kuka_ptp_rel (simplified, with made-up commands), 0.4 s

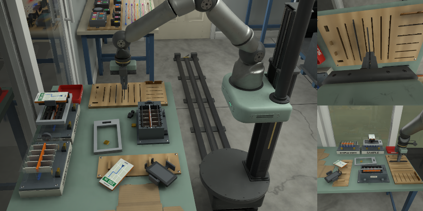R joints -17 40 -16 85 12 57 88, 625 67 917, 0 0 -100, -100 1 0, 2. Torso joints 487. Base. Camera 571 1276 1674, -7 -81 -58, -100 8 1

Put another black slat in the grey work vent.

PTP_REL {A1 -8.60, A2 -5.78, A3 -0.39, A4 4.18, A5 -1.51, A6 1.42, A7 8.37}
GRIP(0.0)
